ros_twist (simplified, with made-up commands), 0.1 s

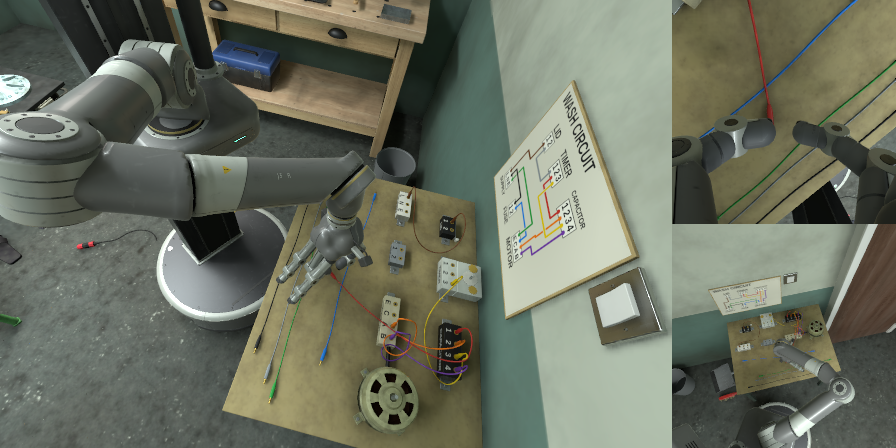R 538 67 72, 14 -13 -98, -25 -96 9, 14, tips 0 -20 158, 30 125 157, 0 18 160, -30 123 158. Base. Camera 706 -200 760, -31 45 -84, 71 70 11

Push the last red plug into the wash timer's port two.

twist: {linear: {x: 0.014, y: 0.027, z: -0.146}, angular: {x: -0.05, y: 0.04, z: 0.08}}
gripper: {position: 0.014}
thumb: {thumb_x: 0.000, thumb_y: 0.000, thumb_z: 0.000}
index: {index_x: 0.000, index_y: 0.000, index_z: 0.000}
middle: {middle_x: 0.000, middle_y: 0.000, middle_z: 0.000}
ring: {ring_x: 0.000, ring_y: 0.000, ring_z: 0.000}
cmd_vel: {linear: {x: 0.000, y: 0.000}, angular: {z: 0.00}}
